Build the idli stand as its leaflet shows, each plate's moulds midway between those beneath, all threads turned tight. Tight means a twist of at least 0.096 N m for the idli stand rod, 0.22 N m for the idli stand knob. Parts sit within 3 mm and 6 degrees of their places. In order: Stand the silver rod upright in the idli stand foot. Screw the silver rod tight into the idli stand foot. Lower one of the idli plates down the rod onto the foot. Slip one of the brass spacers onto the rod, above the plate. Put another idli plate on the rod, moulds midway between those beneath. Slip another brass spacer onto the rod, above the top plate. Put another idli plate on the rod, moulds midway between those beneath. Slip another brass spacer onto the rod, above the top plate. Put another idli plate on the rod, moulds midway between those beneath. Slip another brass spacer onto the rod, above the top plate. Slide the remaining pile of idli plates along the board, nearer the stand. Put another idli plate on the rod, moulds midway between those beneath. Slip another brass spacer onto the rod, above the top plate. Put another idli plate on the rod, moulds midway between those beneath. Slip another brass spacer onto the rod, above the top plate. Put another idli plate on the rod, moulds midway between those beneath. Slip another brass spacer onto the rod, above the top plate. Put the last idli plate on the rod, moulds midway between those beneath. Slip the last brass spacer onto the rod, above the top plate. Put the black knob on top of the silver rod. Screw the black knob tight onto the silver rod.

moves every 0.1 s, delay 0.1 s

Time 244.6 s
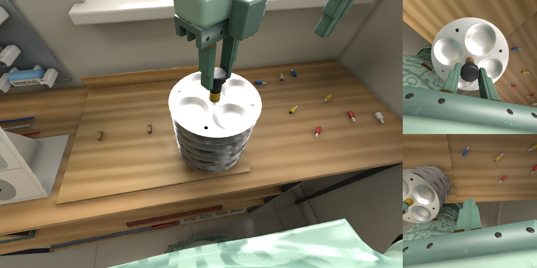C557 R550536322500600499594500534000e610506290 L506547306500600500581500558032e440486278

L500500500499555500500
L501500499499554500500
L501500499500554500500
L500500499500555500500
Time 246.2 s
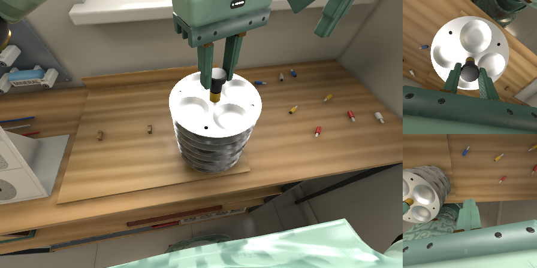C557 R550536322500600499594500534000e610507290 L506548307501600500409501459032e439515294

L500500500500555501500e500500500
L500500500500555501500e502499500
L501500500500555502500e503500500
L500500500500555501500e501500500
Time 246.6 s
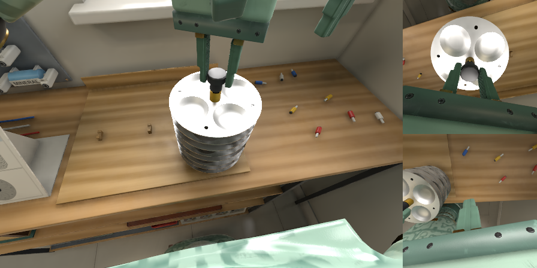C557 R550536322500600499594500534000e610507290 L506547306501600500409501541032e438515294

L500500500500555501500e502499500
L501500500501555501500e502500500
L501500500501555501500e501500500
L501500500501554500500e500500500
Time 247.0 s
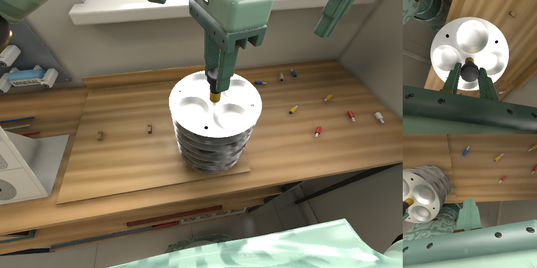C557 R550536322500600499594500534000e610507290 L506548307500600499470501595032e439515294

L501500500500550500500
L501500500501531500500
L501500500501511500500
hold
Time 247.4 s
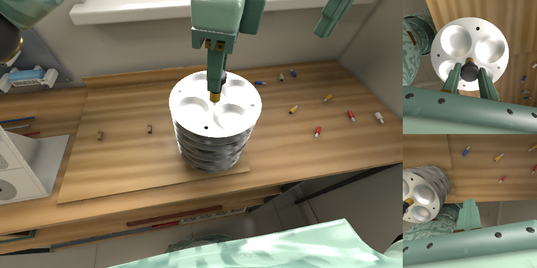C557 R550536322500600499594500534000e610507290 L506548307500600500528500596032e440518295

hold
L501500499501499500512
hold
hold
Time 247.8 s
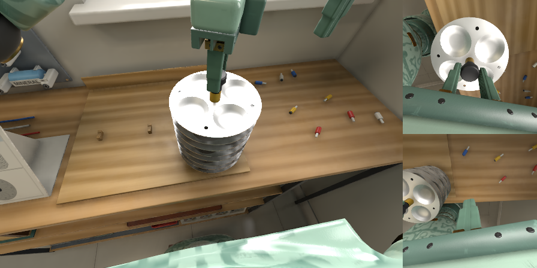C557 R550536322500600499594500534000e610507290 L506548307500600500528500596044e440518295

L500499500500500499500
L500499500500488499500
L500499499500465500500
L500499499500450500500
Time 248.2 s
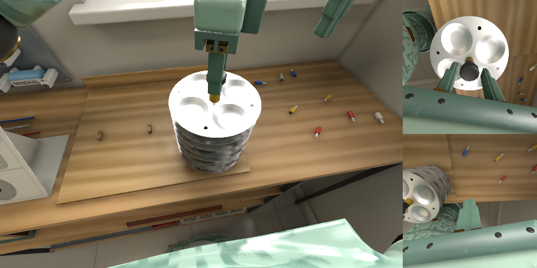C557 R550536322500600499594500534000e610507290 L506548307500600500513500599044e439517294

L499499499501446500500
L499499500501445499500
L500499500500445499500
L500499499500446499500
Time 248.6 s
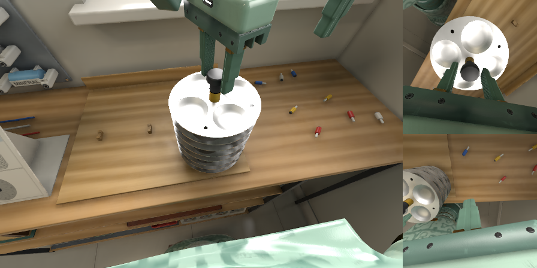C557 R550536322500600499594500534000e610507290 L506548307500600500436500577044e437506291

L500499499501446500500
L500499499500445500500
L500499499500446499500e502475484
L499499500501447499500
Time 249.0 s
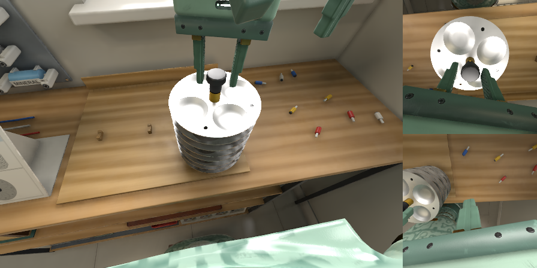C557 R550536322500600499594500534000e610507290 L506548307500600500400500503044e437496285

L499499500501446500500e504485489
L500499499500445500500e504493495
L500500499500446499500e500500500
L500499499500446499500e499502502
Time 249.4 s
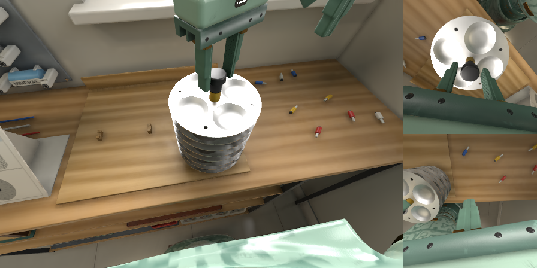C557 R550536322500600499594500534000e610506290 L506547307500600500431500428044e439488280

L500499500500446500500e500501501
L500500500500446500500e501500500
L500500499500446500500e501499499
L500500499500446500500e501500500
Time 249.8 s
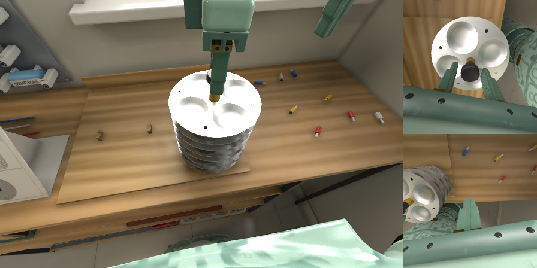C557 R550536322500600499594500534000e610506290 L506548307500600500506500400044e439489281

L500499499500445500500e500501501
L500499499501446500500e499500500
L500500499501445499500e500499499
L500500499500446499500e500499499
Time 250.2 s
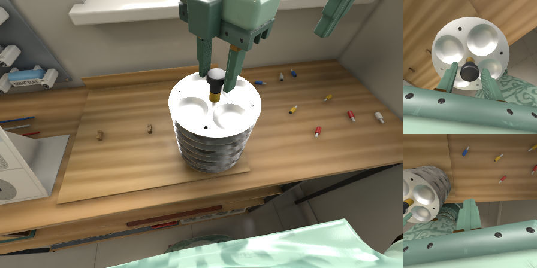C557 R550536322500600499594500534000e610507290 L506548307500600501578501438044e439489280

L500499500500445500500e500500500
L500499500500445500500e500501501
L500500499500446499500e500501501
L500500499501446499500e500498498
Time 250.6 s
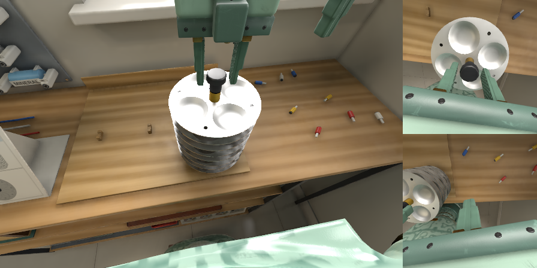C557 R550536322500600499594500534000e610506290 L506548307500600500599500516044e439488280

L499499499501445500500
L500499499500459500500
L501499499500480500500
hold
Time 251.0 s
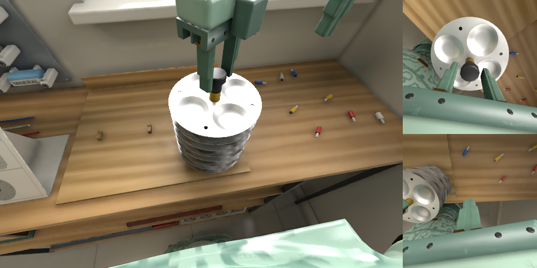C557 R550536322500600499594500534000e610506290 L506547306500600500566500575044e441484277

hold
L499499500500501500477
hold
hold
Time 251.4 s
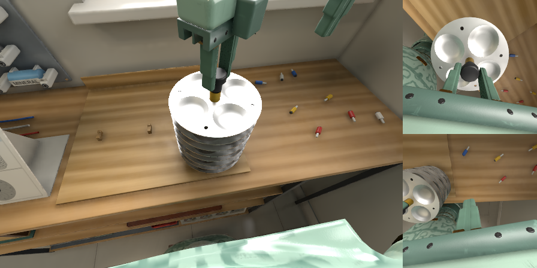C557 R550536322500600499594500534000e610506290 L506547306500600500565500576032e441484276

hold
L500500499500512500500
L500500499500535500500
L500500500500550500500
L500500500499554500500
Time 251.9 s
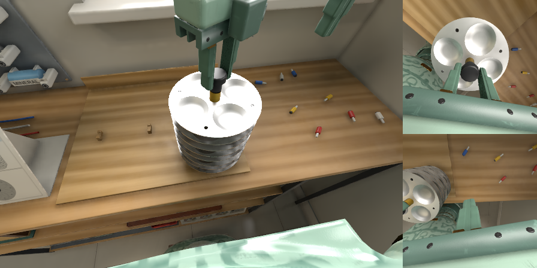C557 R550536322500600499594500534000e610506290 L506547306500600501581500558032e439486279

L500500499499554500500
L500500499500554500500
L501500499500555500500e500527516
L501500499499555501500
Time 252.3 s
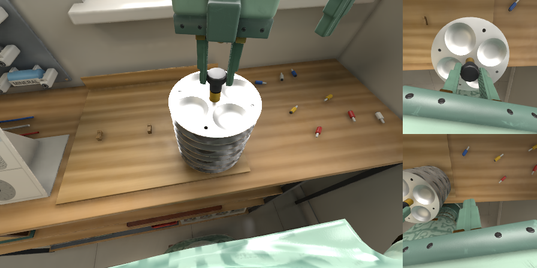C557 R550536322500600499594500534000e610506290 L506547306500600500598500479032e437497286

L500500499499555501500
L500500499500554500500e502527512
L501500499500555500500
L501500500499555500500
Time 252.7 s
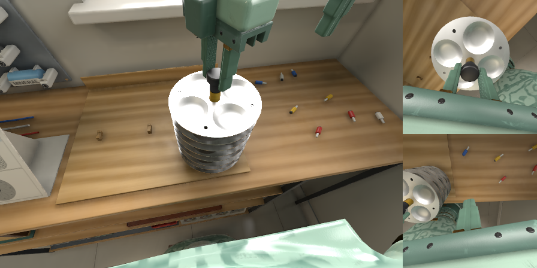C557 R550535322500600499594500534000e610506290 L506547306500600501550500413032e437508291

L500500499499554501500e504513504
L500501499500554500500e501507502
L501501499499555500500e500500500
L500501500499555501500e502499500
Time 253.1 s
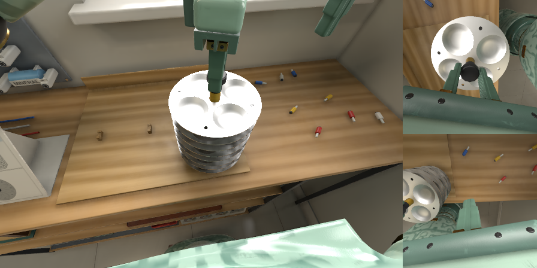C557 R550536322500600500594500534000e610506290 L506548307500600501469501405032e439515294

L500501500500555501500e500500500
L500501499500554501500e500500500
L500500500499554501500e501500500
L500500500499555501500e501500500
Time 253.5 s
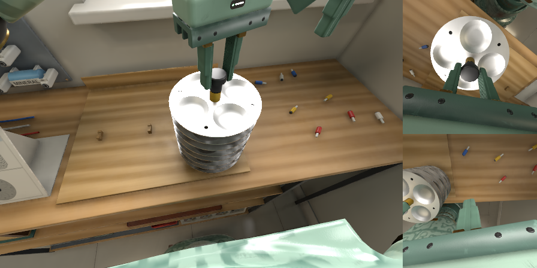C557 R550536322500600499594500534000e610506290 L506548307501600501409501459032e438515294

L500500499500555501500e502499500
L500500500500555501500e500497499
L500500500500555501500e500497499
L501500500501555501500e502500500
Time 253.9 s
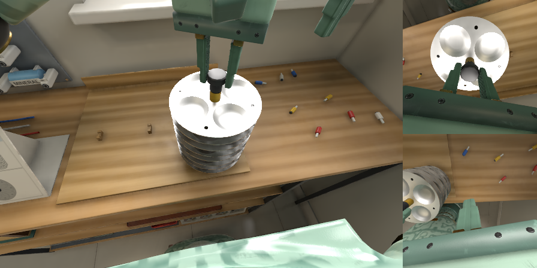C557 R550536322500600499594500534000e610506290 L506548307501600500409501541032e438516294

L501500500501554501500e501500500
L500501500501554501500e502498500
L500500500501555501500e500500500
L501500500501554501500e502504501
